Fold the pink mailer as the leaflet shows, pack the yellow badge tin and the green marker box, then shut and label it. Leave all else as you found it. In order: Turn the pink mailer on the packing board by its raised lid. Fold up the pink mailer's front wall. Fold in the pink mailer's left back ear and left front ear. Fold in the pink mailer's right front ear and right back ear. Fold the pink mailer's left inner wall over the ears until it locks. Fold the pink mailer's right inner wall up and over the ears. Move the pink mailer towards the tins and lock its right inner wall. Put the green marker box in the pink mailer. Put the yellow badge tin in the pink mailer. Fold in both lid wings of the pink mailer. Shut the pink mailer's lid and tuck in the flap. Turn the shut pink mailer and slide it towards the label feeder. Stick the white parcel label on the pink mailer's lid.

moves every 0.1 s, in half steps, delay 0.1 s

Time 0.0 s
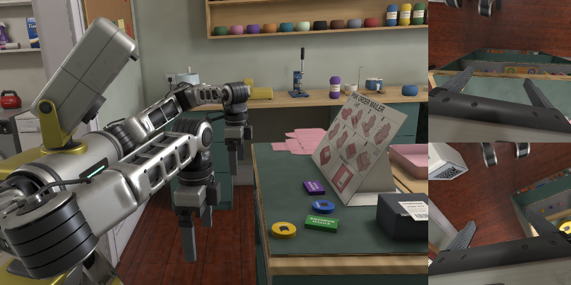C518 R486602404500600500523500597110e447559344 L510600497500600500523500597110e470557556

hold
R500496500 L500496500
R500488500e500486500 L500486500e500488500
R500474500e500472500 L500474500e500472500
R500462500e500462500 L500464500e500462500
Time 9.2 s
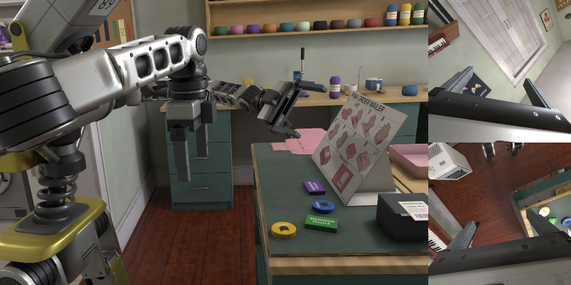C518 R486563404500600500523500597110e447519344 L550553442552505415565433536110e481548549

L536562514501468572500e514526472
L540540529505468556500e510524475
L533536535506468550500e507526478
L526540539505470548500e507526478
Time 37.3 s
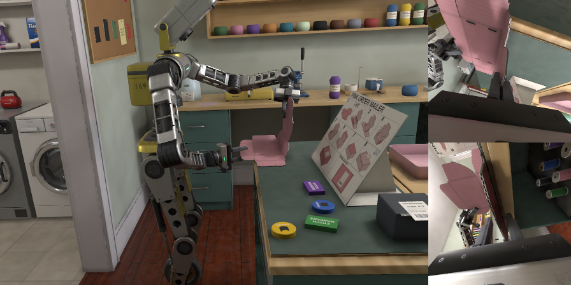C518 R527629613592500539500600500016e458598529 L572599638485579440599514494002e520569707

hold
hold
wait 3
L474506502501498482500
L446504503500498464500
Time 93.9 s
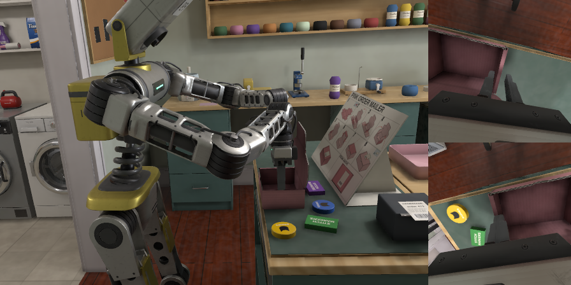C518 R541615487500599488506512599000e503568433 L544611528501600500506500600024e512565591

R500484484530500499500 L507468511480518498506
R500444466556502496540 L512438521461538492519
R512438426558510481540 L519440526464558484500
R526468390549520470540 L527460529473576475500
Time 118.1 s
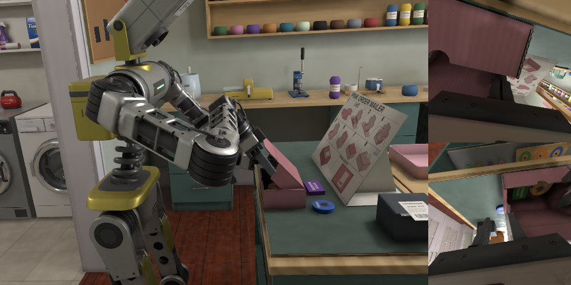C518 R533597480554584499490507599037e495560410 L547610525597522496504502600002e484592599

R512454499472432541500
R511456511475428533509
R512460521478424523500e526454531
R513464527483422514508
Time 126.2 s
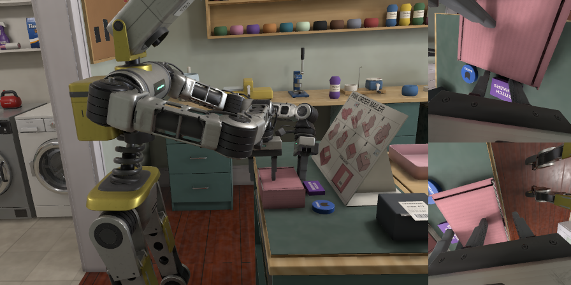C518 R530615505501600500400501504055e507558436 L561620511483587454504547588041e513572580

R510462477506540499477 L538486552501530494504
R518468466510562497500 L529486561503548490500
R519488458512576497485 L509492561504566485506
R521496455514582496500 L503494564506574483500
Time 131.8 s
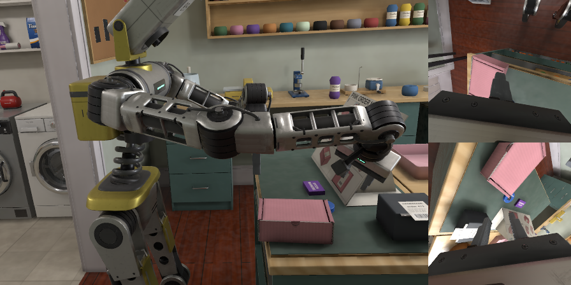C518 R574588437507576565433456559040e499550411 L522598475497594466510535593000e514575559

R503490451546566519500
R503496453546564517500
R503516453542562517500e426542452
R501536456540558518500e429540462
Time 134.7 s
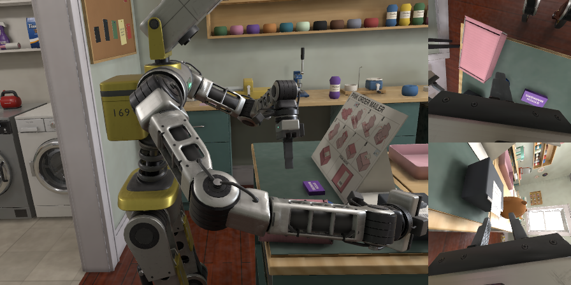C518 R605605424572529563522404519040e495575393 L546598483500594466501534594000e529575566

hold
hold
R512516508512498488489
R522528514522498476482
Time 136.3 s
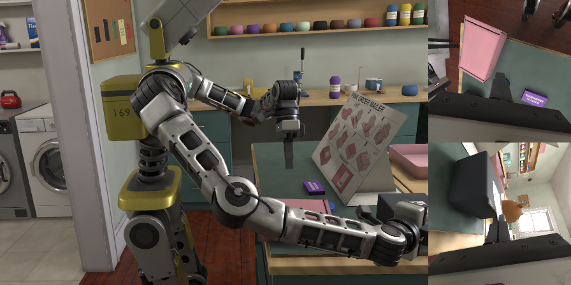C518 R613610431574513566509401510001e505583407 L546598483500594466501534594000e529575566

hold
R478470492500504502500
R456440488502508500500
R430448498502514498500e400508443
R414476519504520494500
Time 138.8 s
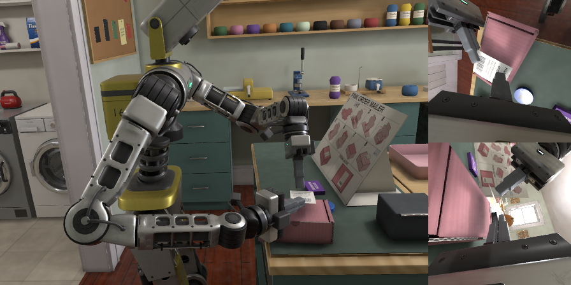C518 R547606448582502557502400501000e432591408 L550606464500589455500545589000e527578554

R506514496502504496500 L502528480
L502526494
L500522500
R500500500 L500518502
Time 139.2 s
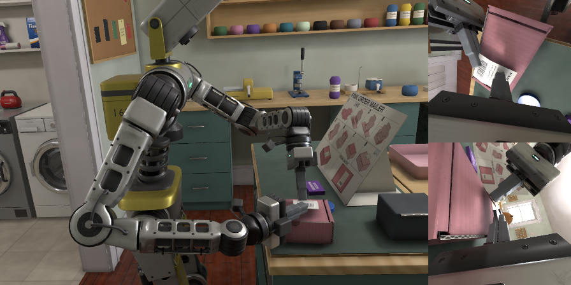C518 R548609447583500555500400500000e432595413 L550612460500589455500545589000e525580550

L500512500
L502510502
hold
R500498498500500500514
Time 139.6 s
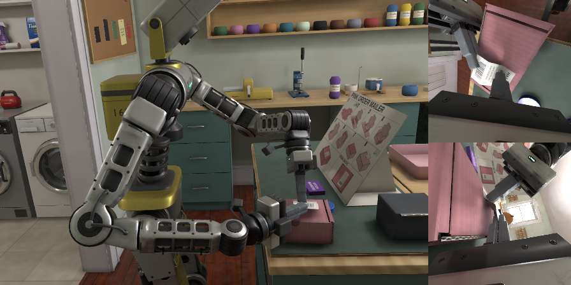C518 R548609447583500555500400500000e432595413 L550613460500589454501546589000e525581550

hold
hold
hold
hold
hold
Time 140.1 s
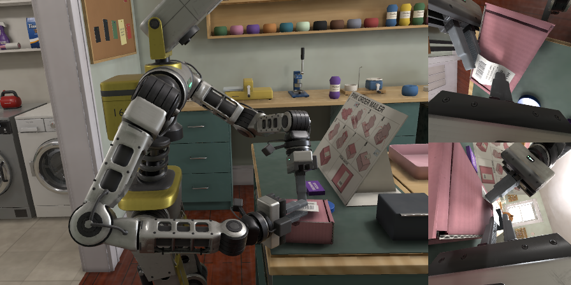C518 R548609447583500555500400500014e432595412 L550614460500589454501546589000e525581550

R500500498
R494498484
R490498470
R486498462
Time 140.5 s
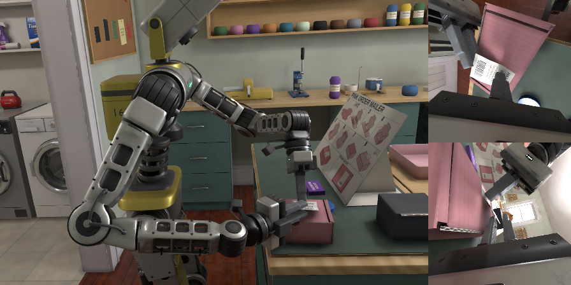C518 R548608445583500555500400500014e431594412 L550614460500589454501546589000e525581550

R486496464 L502502502
R478492470 L502488502
R468488474 L500476498
R462486476 L496482474
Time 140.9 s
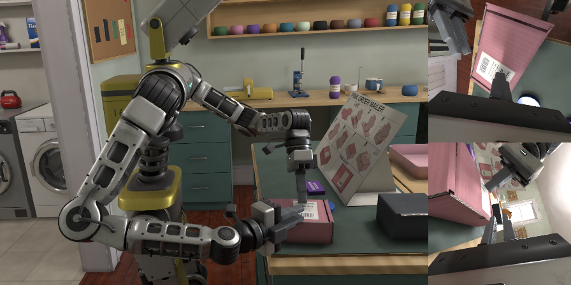C518 R543607437583500555500400500014e428592412 L550612460500589455500545589000e525580550

R462486476 L492500454
R464486476 L494516462
R466486480e472490520 L498524484
R478492488e482500518 L500518498
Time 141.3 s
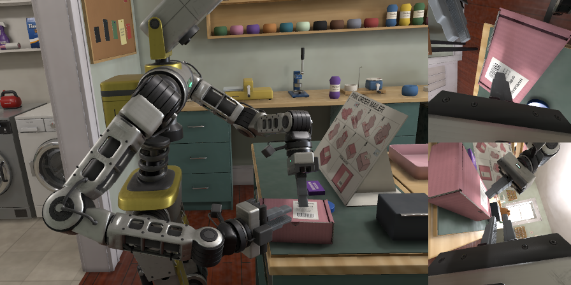C518 R535604432583500555500400500014e420587413 L549613453500589455500545589000e524579544

R492498496500500500526e494502508 L500504500
L500488500
L498476496
L494482474
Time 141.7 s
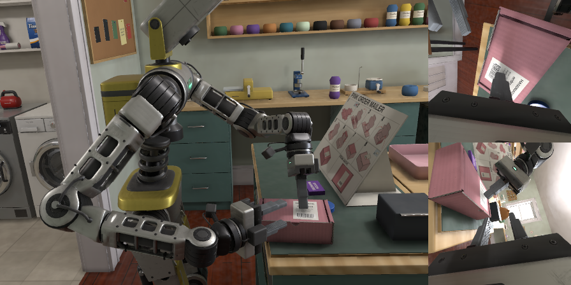C518 R533603431583500555500400500040e418587416 L549612452500589455500545589000e524579544

L492500454
L494516464
L498524484
L500518498
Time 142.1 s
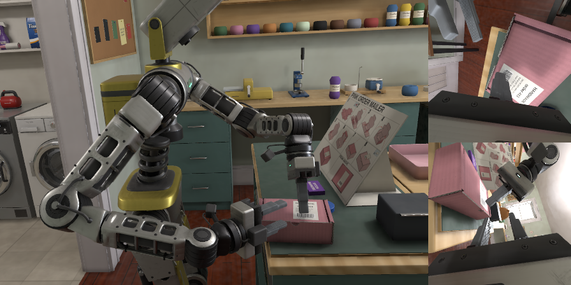C518 R533603431584500555500400500040e418587416 L548613445500589455500545589000e523577537

hold
hold
L500464520500500500510e516488520
L500428546500500500525
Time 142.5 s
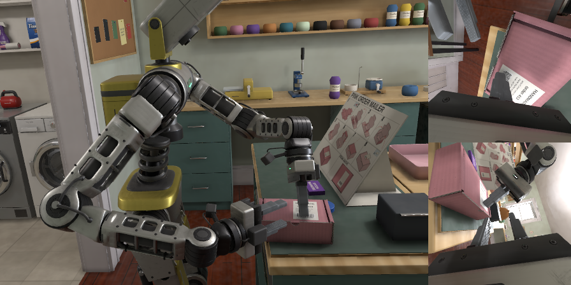C518 R533603431583500555500400500040e418587416 L547614446500589455500545589000e523578537

L502422582
L501438606500500500515
L501446612
L501452606500500502510
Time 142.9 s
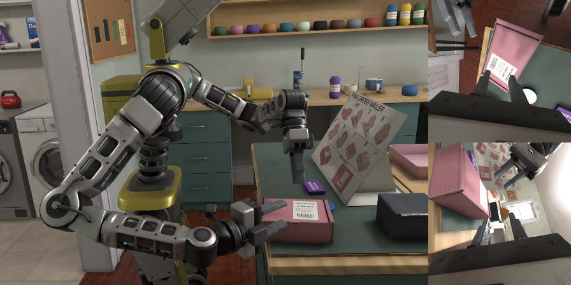C518 R533603431583500555500400500040e418587416 L548598464501589454501546589040e528576551

L501460588
L500470568
L500484540
L500494516
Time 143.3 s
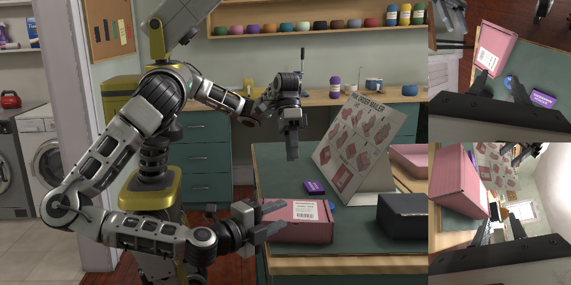C518 R533603431583500555500400500040e418587416 L548590482500589454500546589050e528576566

hold
hold
hold
hold
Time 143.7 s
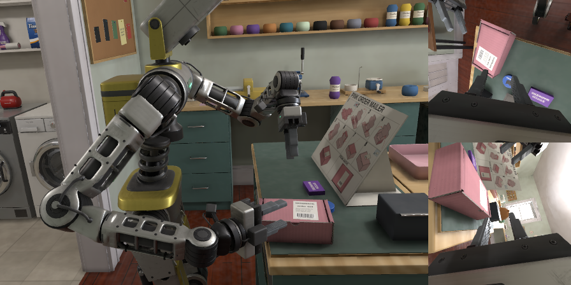C518 R533603431583500555500400500040e418587416 L548590483500589454500546589050e528576568

hold
hold
hold
hold
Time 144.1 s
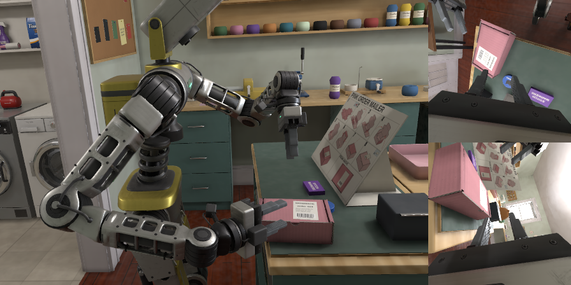C518 R533603431583500555500400500040e418587416 L548590483500589454500546589050e528576568

done
